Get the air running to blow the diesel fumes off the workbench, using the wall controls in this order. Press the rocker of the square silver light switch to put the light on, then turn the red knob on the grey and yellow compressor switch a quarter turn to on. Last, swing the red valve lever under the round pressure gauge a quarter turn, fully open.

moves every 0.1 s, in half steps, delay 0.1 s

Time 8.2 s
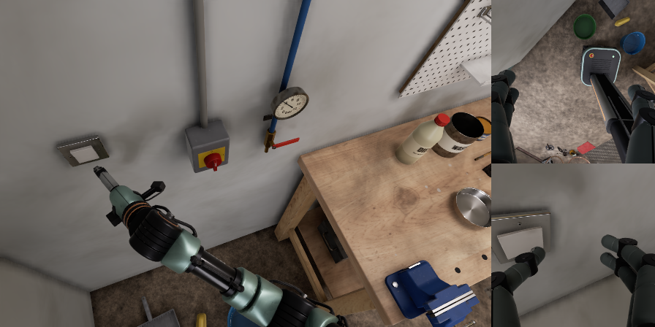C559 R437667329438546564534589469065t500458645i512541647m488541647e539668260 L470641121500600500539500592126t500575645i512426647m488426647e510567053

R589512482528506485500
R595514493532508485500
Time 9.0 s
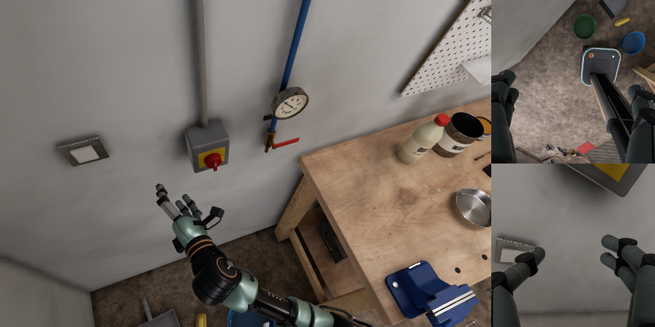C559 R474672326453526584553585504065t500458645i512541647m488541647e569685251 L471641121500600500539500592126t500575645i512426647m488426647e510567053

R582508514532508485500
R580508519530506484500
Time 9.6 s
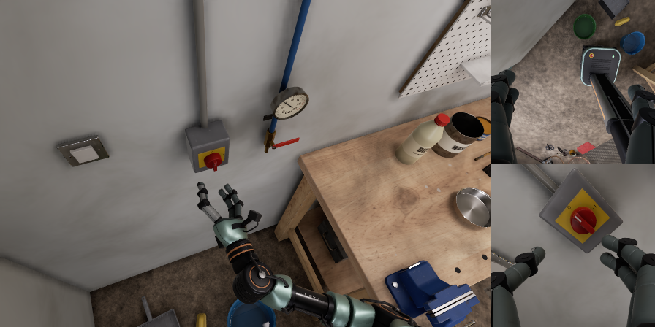C559 R498674333461505592568569525065t500458645i512541647m488541647e594683256 L471641121500600500539500592126t500575645i512426647m488426647e510567053

R522498518510502494500
R511498510
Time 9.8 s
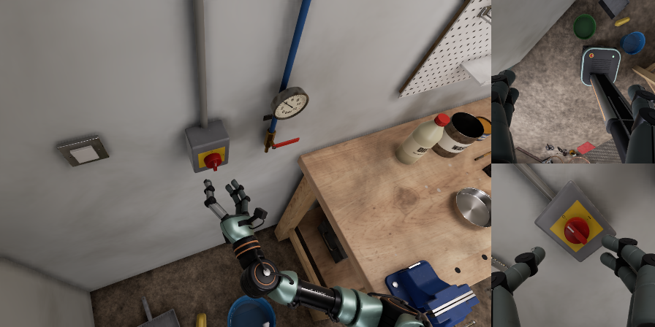C559 R501674335462501592570565528065t500458645i512541647m488541647e599681259 L471641121500600500539500592126t500575645i512426647m488426647e510567053

hold
hold
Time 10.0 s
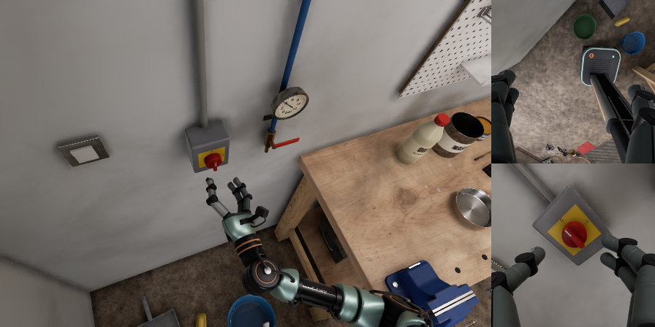C559 R501674336462501592571565529065t500458645i512541647m488541647e600680260 L471641121500600500539500592126t500575645i512426647m488426647e510567053

hold
hold
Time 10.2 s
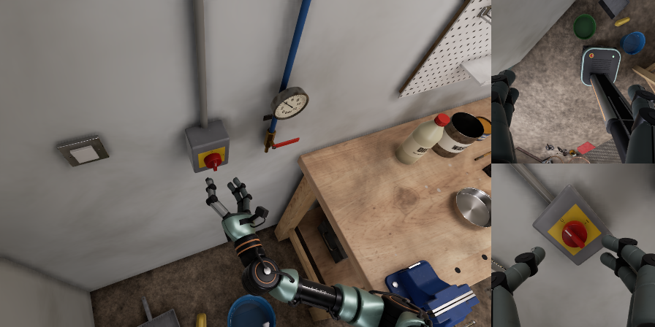C559 R501674336462501593571565529065t500458645i512541647m488541647e600680260 L471641121500600500539500592126t500575645i512426647m488426647e510567054

hold
R496500518503500499500t500505500i500495500m500495500
R489502537
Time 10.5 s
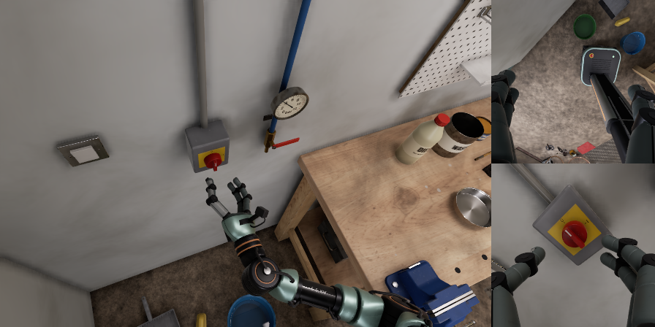C559 R501674336462501593571565528065t500458645i512541647m488541647e600680260 L471641121500600500539500592126t500575645i512426647m488426647e510567053

R484502546t500505500i500495500m500495500
R483502547t500505500i500495500m500495500
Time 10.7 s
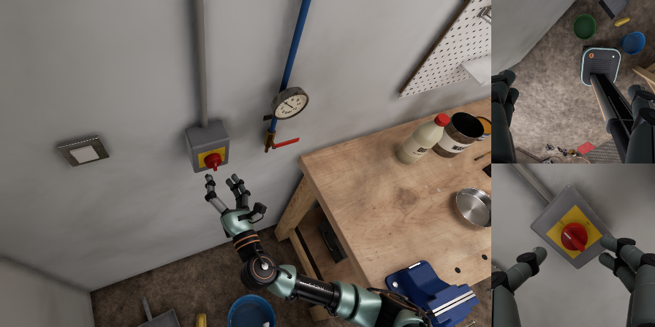C559 R500674340462500593571564529059t500461645i512538647m488538647e598680262 L471641121500600500539500592126t500575645i512426647m488426647e510567053

R486500542t500505500i500495500m500495500
R489500530t500505500i500495500m500495500
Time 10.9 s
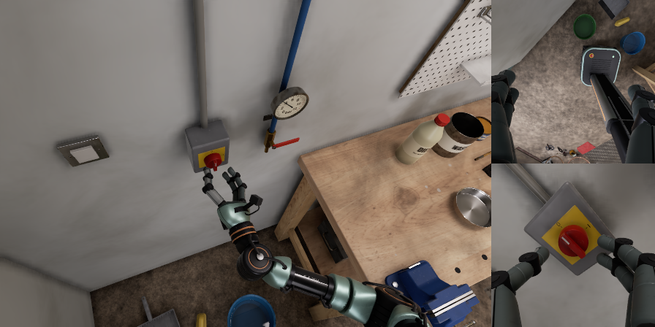C559 R498675345462500593571564529055t500464645i512535647m488535647e595679264 L471641121500600500539500592126t500575645i512426647m488426647e510567053

R494498517t500505500i500495500m500495500
R499498511t500505500i500495500m500495500
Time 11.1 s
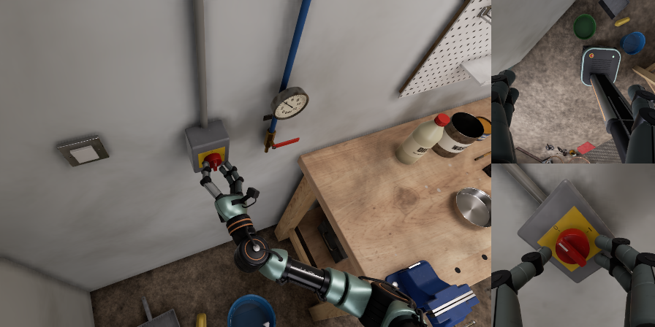C559 R496675349462500593571564529049t500467645i512532647m488532647e593679266 L471641121500600500539500592126t500575645i512426647m488426647e510567053

R500498504t500505500i500495500m500495500
R501498503t500502500i500495500m500495500
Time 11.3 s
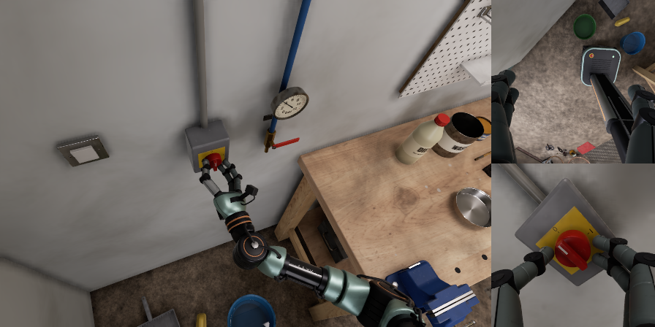C559 R496675350462500593571564529043t500469645i512530647m488530647e592678267 L471641121500600500539500592126t500575645i512426647m488426647e510567053

Rt500499500i500495500m500495500
Ri500495500m500499500
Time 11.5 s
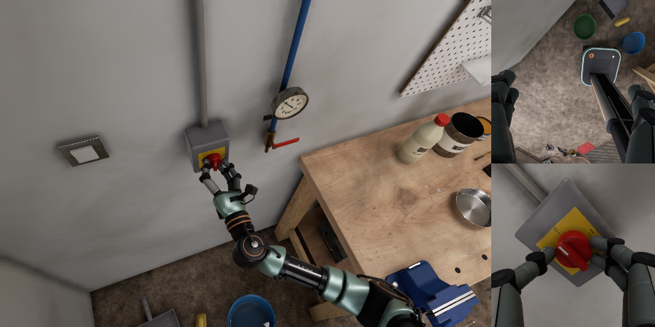C559 R496675350462500593571564529039t500471646i512527647m488527647e592678267 L471641121500600500539500592126t500575645i512426647m488426647e510567053

Rt500502500i500499500m500499500
R503498499499500502500t500512497i500494498m500493498
R501498498494500517500t500522493i500487495m500485495
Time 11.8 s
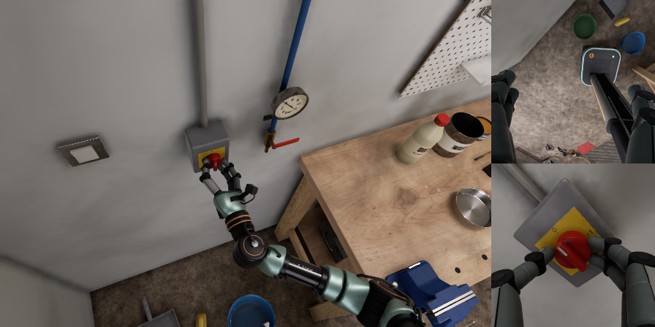C559 R496675350462500593571564529038t500470646i512525647m488526647e592678267 L471641121500600500539500592126t500575645i512426647m488426647e510567053

R502498501487500536500t500527490i500481493m500480493
R503498499473500563500
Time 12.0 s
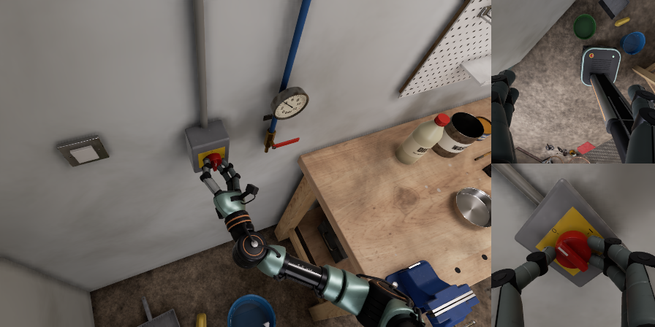C559 R496675350462499593565571527035t500472645i512524646m488525646e592678267 L471641121500600500539500592126t500575645i512426647m488426647e510567053

R503498499465500585500i500481494m500480494
R503498499461500597500
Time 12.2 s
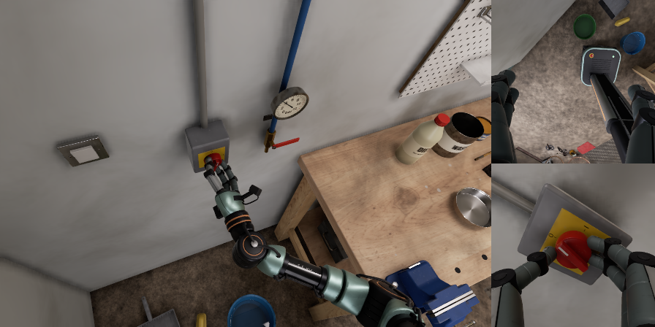C559 R496675351462500593545587518034t500473645i512524646m488525646e592678267 L471641121500600500539500592126t500575645i512426647m488426647e510567053

R503498499457500604500
R503498499458500602500
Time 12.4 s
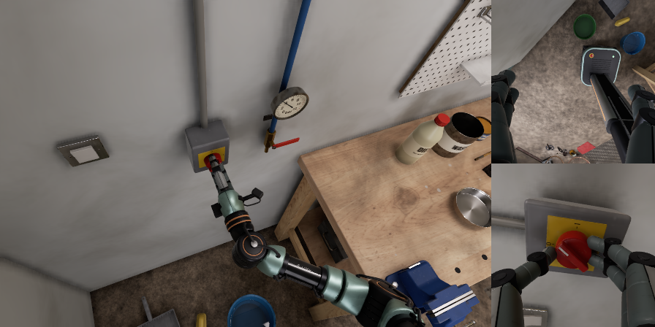C559 R496675351462500593509599504034t500473645i512524646m488525646e592678267 L471641121500600500539500592126t500575645i512426647m488426647e510567053

R503498499459500600500
R503498499460500594500
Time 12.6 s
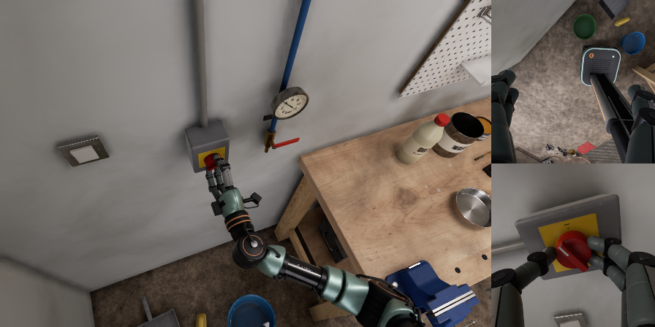C559 R496675351463500593473596490034t500473645i512524646m488525646e592678267 L471641121500600500539500592126t500575645i512426647m488426647e510567053

R503498499466500582500
R503496499481500548500
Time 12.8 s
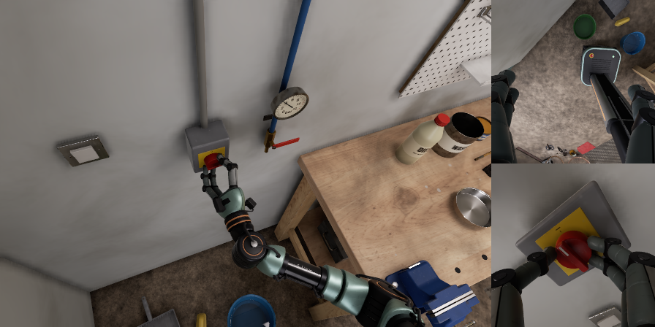C559 R496675351463500593443579477034t500473645i512524646m488525646e592678267 L471641121500600500539500592126t500575645i512426647m488426647e510567053

hold
Rm500478493
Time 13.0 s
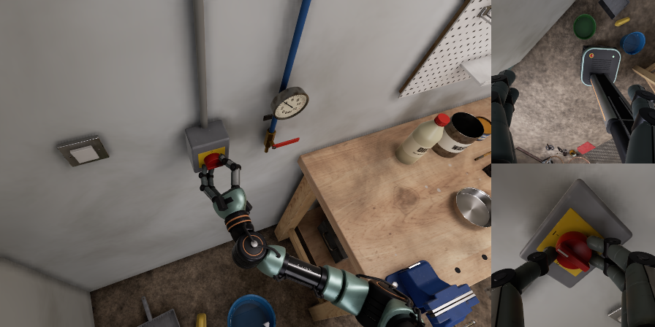C559 R496675351463500593433569473034t500473645i512523646m488526647e592678267 L471641121500600500539500592126t500575645i512426647m488426647e510567053

hold
hold
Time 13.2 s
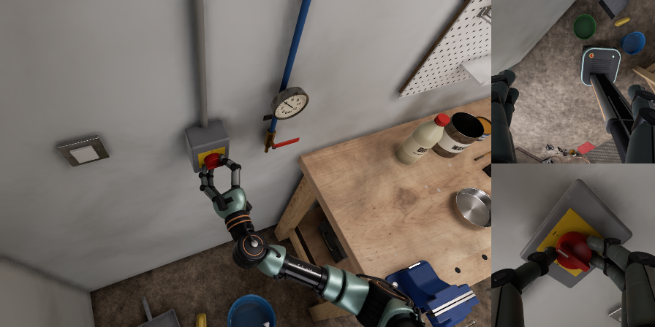C559 R496675351463500593433570473034t500473645i512523646m488526647e592678267 L471641121500600500539500592126t500575645i512426647m488426647e510567053

hold
R501494498
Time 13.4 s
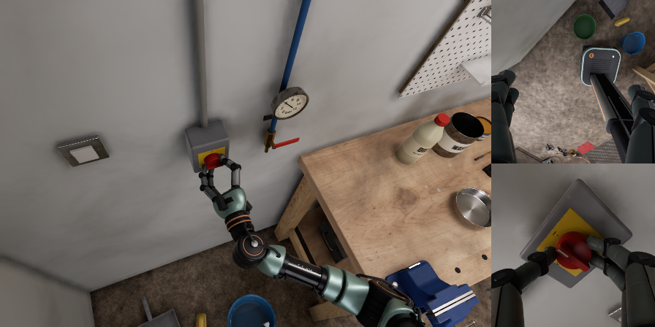C559 R496675351463500593434570473034t500473645i512523646m488526647e592678267 L471641121500600500539500592126t500575645i512426647m488426647e510567053

R499492497
hold
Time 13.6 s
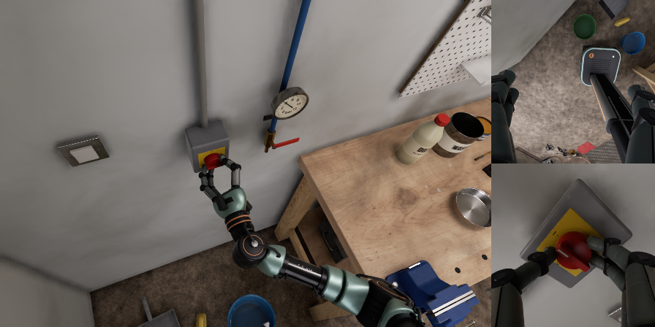C559 R496675351463500593434570473034t500473645i512523646m488526647e592678267 L471640121500600500539500592126t500575645i512426647m488426647e510567053

hold
R500492496500500504500
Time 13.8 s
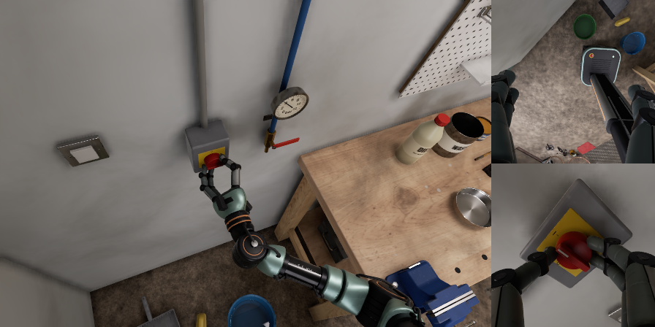C559 R496675351463501593434570473034t500473645i512523646m488526647e592678267 L471640121500600500539500592126t500575645i512426647m488426647e510567053

hold
hold
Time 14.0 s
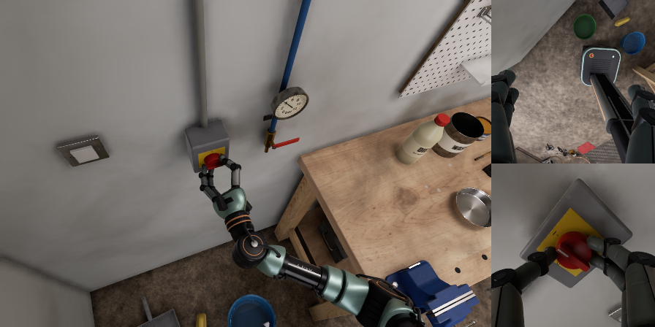C559 R496675351463500593433569473034t500473645i512523646m488526647e592678267 L471640121500600500539500592126t500575645i512426647m488426647e510567053

hold
hold
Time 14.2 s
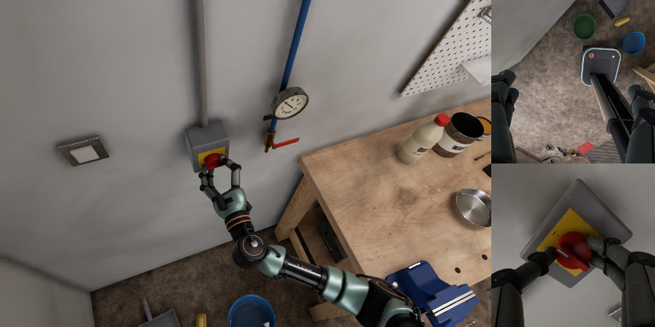C559 R496675351463500593433569473034t500473645i512523646m488526647e592678267 L471640121500600500539500592126t500575645i512426647m488426647e510567053

hold
hold
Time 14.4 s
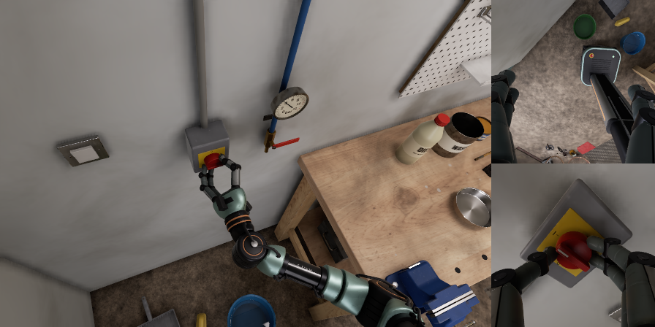C559 R496675351463500593433569473034t500473645i512523646m488526647e592678267 L471640121500600500539500592126t500575645i512426647m488426647e510567053

hold
hold
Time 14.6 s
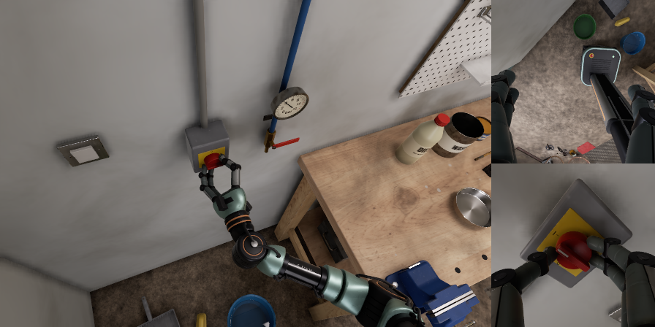C559 R496675351463500593433569473034t500473645i512523646m488526647e592678267 L471640121500600500539500592126t500575645i512426647m488426647e510567053

hold
hold
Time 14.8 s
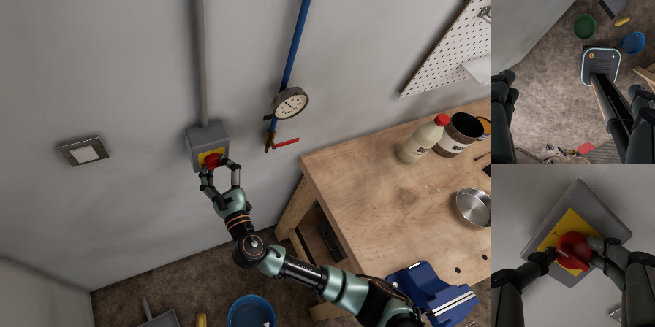C559 R496675351463500593433569473034t500473645i512523646m488526647e592678267 L471640121500600500539500592126t500575645i512426647m488426647e510567053

hold
hold
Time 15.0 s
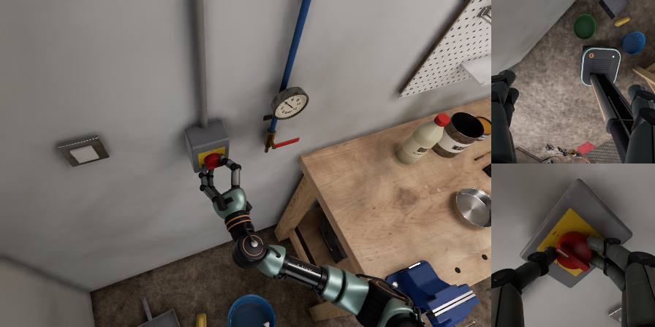C559 R496675351463500593433569473034t500473645i512523646m488526647e592678267 L471640121500600500539500592126t500575645i512426647m488426647e510567053

hold
hold
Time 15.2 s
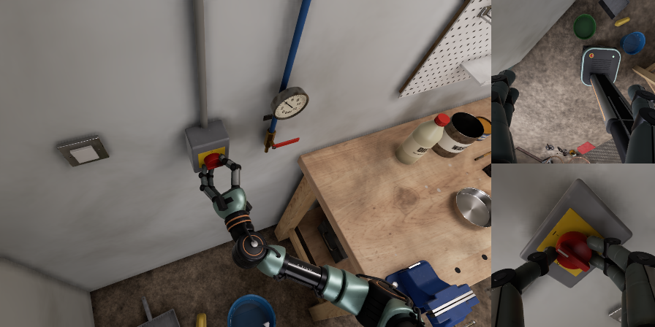C559 R496675351463500593433569473034t500473645i512523646m488526647e592678267 L471640121500600500539500592126t500575645i512426647m488426647e510567053

R502492487t500519494i500486496m500483495
R507492477t500506499i500495499m500494499
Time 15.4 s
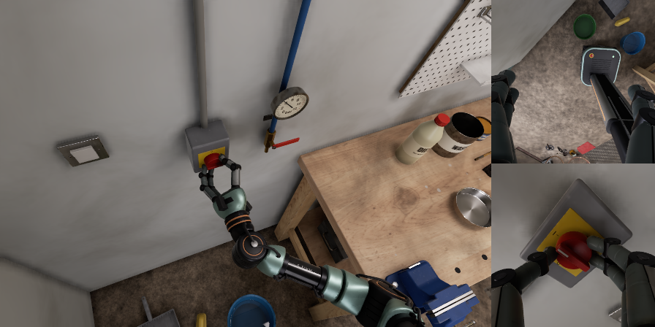C559 R496675350463500593433569473034t500473645i512523646m488526647e592678267 L471640121500600500539500592126t500575645i512426647m488426647e510567053

R513490460t500499500i500501500m500501500
R526492444499500502500t500498500i500502500m500502500
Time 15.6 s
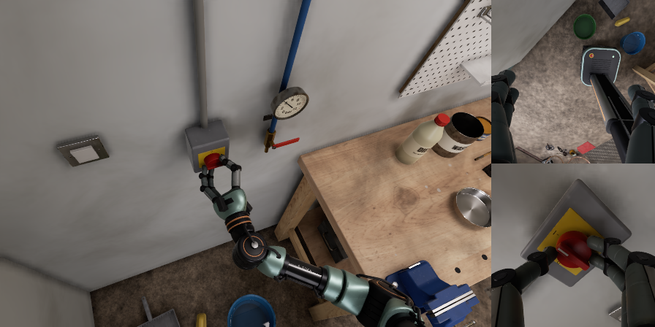C559 R496675349463500593433569473035t500473645i512524647m488526647e592679266 L470640122500600500539500592126t500575645i512426647m488426647e510567053

R553506448504500493500t500495500i500504500m500504500
R578526469509500482500t500491500i500510500m500508500
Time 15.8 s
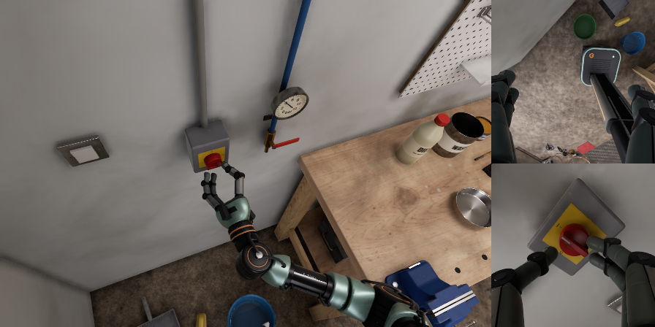C559 R499675343463500593433569473036t500473645i512524647m488527647e595679264 L471641121500600500539500592126t500575645i512426647m488426647e510567053

R589538504512500472500t500484501i500518500m500515500
R597542530513500469500i500516500m500514500
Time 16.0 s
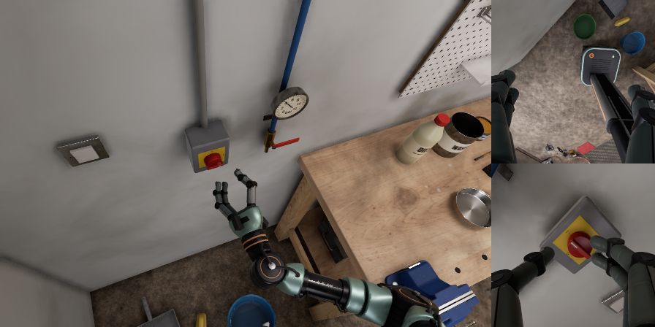C559 R508678340462500593439576476046t500467645i512530647m488531647e604677264 L471641120500600500539500592126t500575645i512426647m488426647e510567053

R595538547514500467500i500511500m500510499
R594532553515502465500t500496500
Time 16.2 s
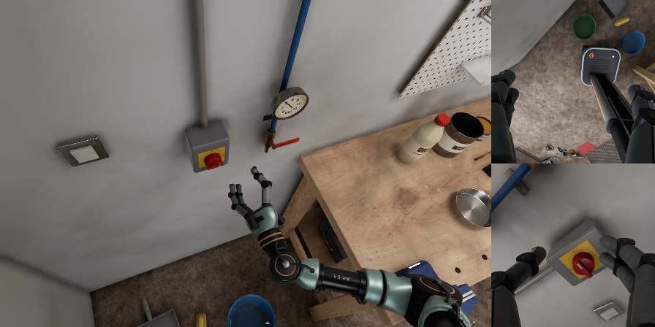C559 R519682344462500593449584480066t500458646i512541647m488541647e614670269 L471641121500600500539500592126t500575645i512426647m488426647e510567054

R591526554515502465500
R593522555516502463500m500501500
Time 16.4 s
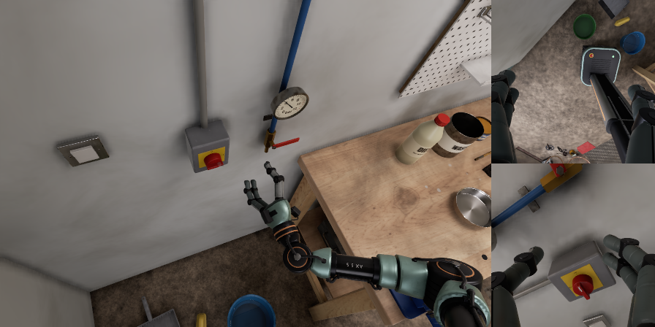C559 R528686350462499593460591484070t500456646i512543647m488543647e621660275 L471641121500600500539500592126t500575645i512426647m488426647e510566054

R592520557515502465500i500501500
R588518557514502467500
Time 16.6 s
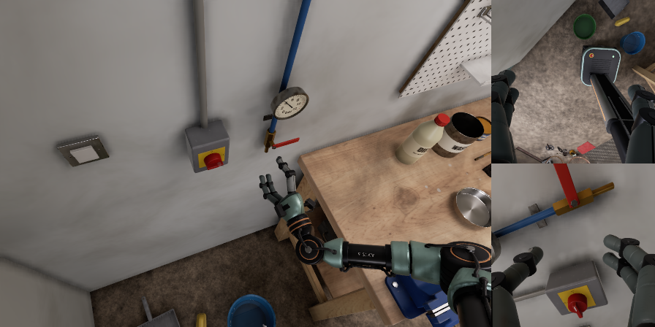C559 R538688356462499593473596490071t500455646i512543647m488544646e625650281 L471641121500600500539500592126t500575645i512426647m488426647e510567054

R579514552511500470500
R569510545509500473500
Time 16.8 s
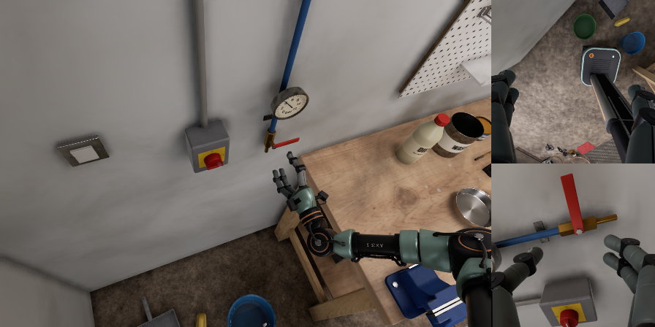C559 R547690362462499593485599495071t500455646i512544647m488544647e626642286 L471641121500600500539500592126t500575645i512426647m488426647e510567053

R549506531507502481500
R535504520504502487500
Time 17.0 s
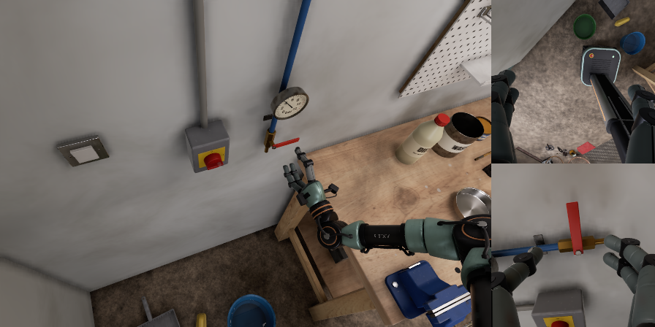C559 R554691367462500592494600498071t500455646i512544647m488544647e625634290 L471640121500600500539500592126t500575645i512426647m488426647e510567053

R518500509
hold
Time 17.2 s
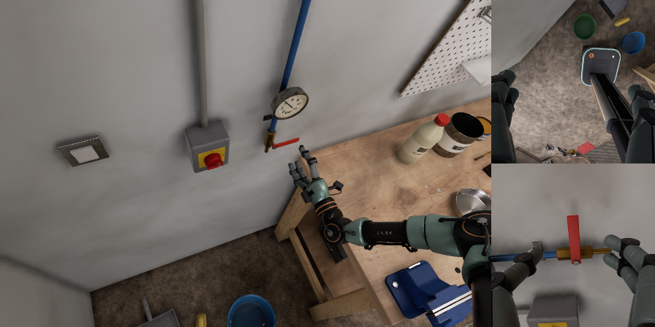C559 R557692369462500592498600499071t500455646i512544647m488544647e625632291 L471640121500600500539500592126t500575645i512426647m488426647e510567054

hold
hold
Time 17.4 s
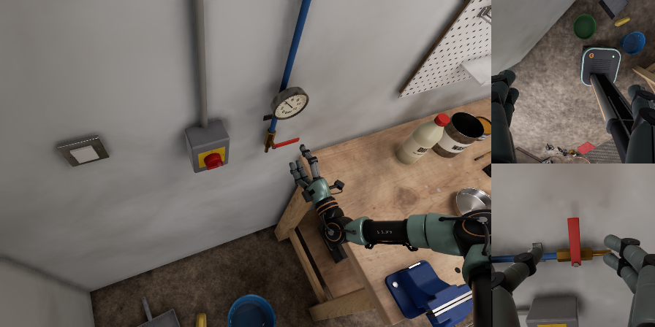C559 R557692369462500593498600499071t500455646i512544647m488544647e625631291 L471641121500600500539500592126t500575645i512426647m488426647e510567054

hold
hold
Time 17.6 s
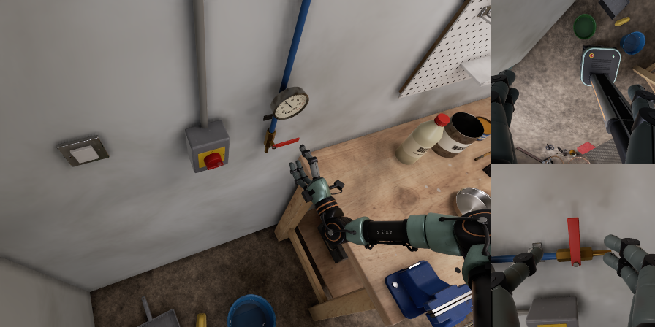C559 R557692369462500593498600499071t500455646i512544647m488544647e625631291 L471641121500600500539500592126t500575645i512426647m488426647e510567054

R502500496
R502502496
